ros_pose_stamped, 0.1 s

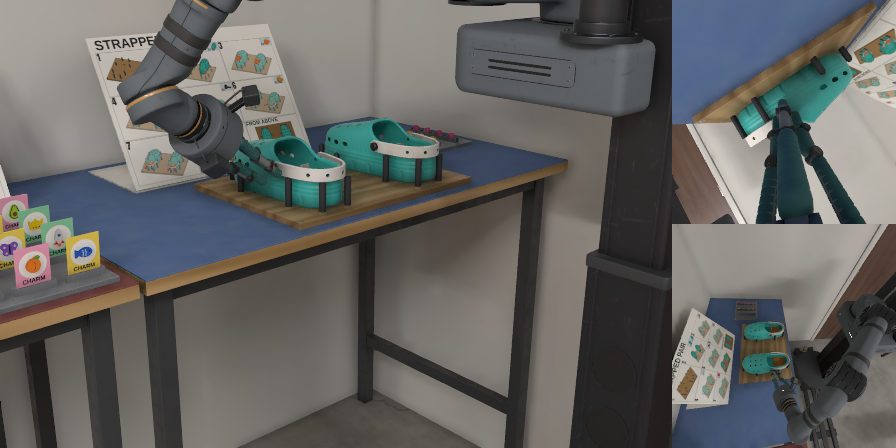R 531 193 72, 20 -81 -55, 95 29 -9, 19. Base. Camera -588 1031 449, 71 -63 -32, -66 -75 0
pose: {position: {x: 0.5306, y: 0.1931, z: 0.0717}, orientation: {x: 0.505, y: 0.721, z: -0.313, w: 0.355}}
gripper: {position: 0.0191}
base: {forward: 0.0000, left: 0.0000, turn_left: 0.000}

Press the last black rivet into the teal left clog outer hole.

pose: {position: {x: 0.5302, y: 0.1942, z: 0.0718}, orientation: {x: 0.506, y: 0.722, z: -0.312, w: 0.355}}
gripper: {position: 0.0293}
